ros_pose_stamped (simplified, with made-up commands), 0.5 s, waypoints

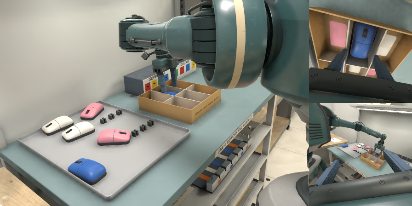R 328 -240 323, 4 100 -7, 93 -1 38, 110. L 580 291 74, -9 -11 -99, 77 -63 0, 66. Base. Camera -413 337 455, 91 2 -41, -1 -100 -7
right_pose: {position: {x: 0.3276, y: -0.2400, z: 0.3231}, orientation: {x: -0.419, y: -0.599, z: -0.573, w: 0.371}}
right_gripper: {position: 0.1100}
left_pose: {position: {x: 0.5804, y: 0.2914, z: 0.0741}, orientation: {x: 0.901, y: 0.427, z: -0.066, w: 0.031}}
left_gripper: {position: 0.0659}
base: {forward: 0.0000, left: 0.0000, turn_left: 0.000}

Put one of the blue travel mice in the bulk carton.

left_pose: {position: {x: 0.5804, y: 0.2915, z: 0.0969}, orientation: {x: 0.900, y: 0.430, z: -0.060, w: 0.029}}
left_gripper: {position: 0.0665}
